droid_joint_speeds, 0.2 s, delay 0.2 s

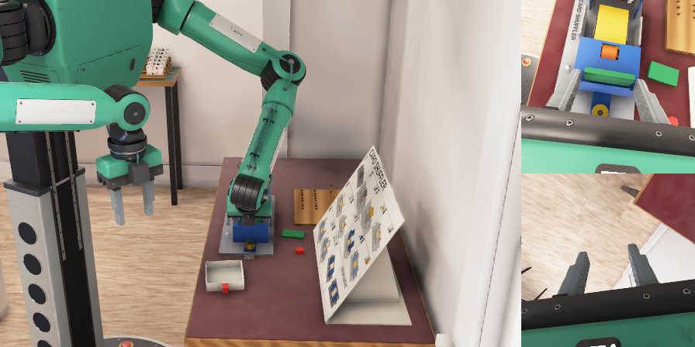R joints 89 68 -105 131 -102 78 -91, 415 -295 331, 1 1 -100, 41 91 1, 50. L joints 61 19 -114 87 72 -102 16, 400 193 87, -30 64 -70, 90 43 0, 68. Torso joints 870. Base. Camera 1129 -1153 902, -42 81 -41, 89 46 0

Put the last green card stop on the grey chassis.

[0.00, 0.00, 0.00, 0.00, 0.00, 0.00, 0.00, 0.55, 0.05, 0.04, 0.03, 0.11, 0.03, -0.06, 0.04, 0.33, 0.000, 0.000, 0.000, 0.00]
